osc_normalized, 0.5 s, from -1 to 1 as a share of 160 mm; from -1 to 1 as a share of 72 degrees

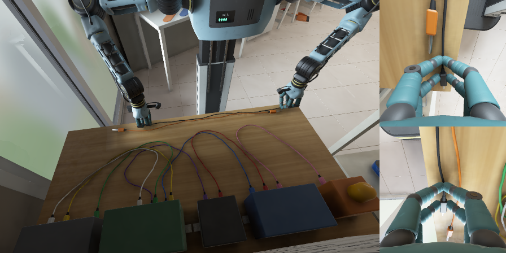R 266 -417 19, 0 -1 -100, 100 -3 0, 0, tips 19 -4 131, 19 6 131, -19 13 131, -19 -10 130. L 264 281 20, 0 1 -100, -100 -8 0, 0, tips 18 4 132, 19 -6 132, -19 -11 131, -19 13 131. Base. Camera 795 -249 674, -59 5 -81, 13 99 -4

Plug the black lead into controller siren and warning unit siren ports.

[0.348, 0.002, 0.517, 0.000, 0.000, 0.000, 1.00, 0.000, 0.000, 0.000, 0.000, 0.000, 0.000, 0.000, 0.000, 0.000, 0.000, 0.000, 0.000, 0.348, 0.004, 0.508, 0.000, 0.000, 0.000, 1.00, 0.000, 0.000, 0.000, 0.000, 0.000, 0.000, 0.000, 0.000, 0.000, 0.000, 0.000, 0.000, 0.000, 0.000, 0.000]
